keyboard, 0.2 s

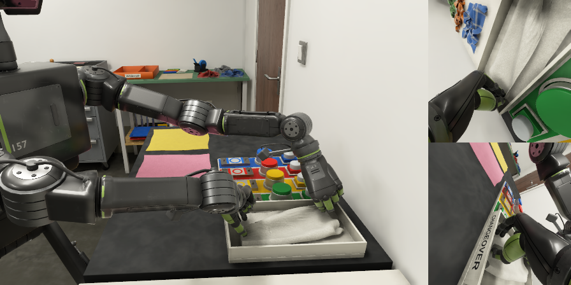R 57 464 600, 39 91 13, -3 -12 99, 32, tips 14 21 124, 24 67 125, 6 69 125, -10 40 65, -21 39 58. L 277 457 656, 46 85 25, -3 -27 96, 0, tips 15 -42 125, 24 -49 125, 5 -47 126, -10 -43 56, -22 -42 51. Base. Camera 494, -1 38 92, 100 2 0

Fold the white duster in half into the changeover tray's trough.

R> x1 thumb 0 -2 0 index 0 1 0 middle 0 1 1 ring 0 0 3 little -1 0 3 L> f1 s1
